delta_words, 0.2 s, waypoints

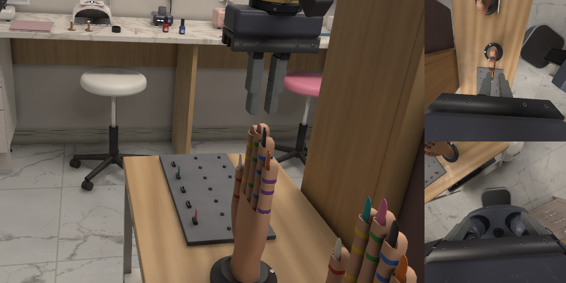R -202 50 372, 0 100 0, -18 0 -98, 110. L 83 203 584, 0 100 0, -96 0 -26, 15. Camera 493, 4 41 91, 100 -9 0

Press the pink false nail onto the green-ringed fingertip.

R right 0 tipaway 0 L left 18 down 12 away 35
